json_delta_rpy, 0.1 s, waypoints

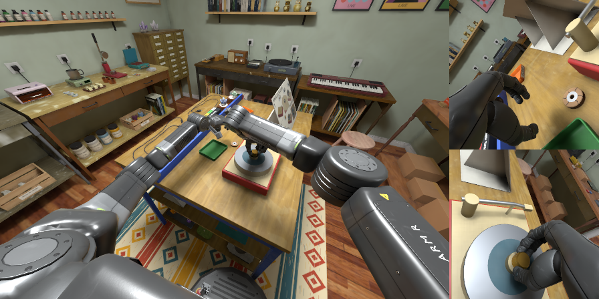R 543 72 130, 1 0 -100, 69 -73 0, 21, tips 15 29 124, 23 65 125, 6 65 126, -10 42 56, -22 42 51. L 695 275 86, 41 3 -91, -84 41 -36, 43, tips 15 -18 124, 24 -76 126, 6 -76 125, -10 -40 66, -21 -40 59. Base. Camera 60 32 577, 69 25 -68, 34 -94 0

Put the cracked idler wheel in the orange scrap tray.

{"right": {"position": {"x": -1.6, "y": 0.1, "z": -0.2}, "rotation": {"roll": -0.1, "pitch": 0.3, "yaw": 0.2}, "grip": 0.06, "thumb": {"thumb_x": 0.2, "thumb_y": 3.5, "thumb_z": -1.0}, "index": {"index_x": 0.0, "index_y": -2.0, "index_z": -0.5}, "middle": {"middle_x": 0.0, "middle_y": -2.6, "middle_z": -1.0}, "ring": {"ring_x": 0.1, "ring_y": 1.4, "ring_z": -0.7}, "little": {"little_x": 0.4, "little_y": 0.0, "little_z": -0.2}}, "left": {"position": {"x": -0.1, "y": 0.1, "z": 0.0}, "rotation": {"roll": 0.0, "pitch": 0.1, "yaw": -0.1}, "grip": 0.44, "thumb": {"thumb_x": -0.1, "thumb_y": -0.2, "thumb_z": 0.0}, "middle": {"middle_x": 0.0, "middle_y": 0.1, "middle_z": 0.0}, "ring": {"ring_x": 0.0, "ring_y": 0.0, "ring_z": 0.1}, "little": {"little_x": -0.5, "little_y": 0.0, "little_z": -0.7}}, "base": {"forward": 0.0, "left": 0.3, "turn_left": 0.0}}
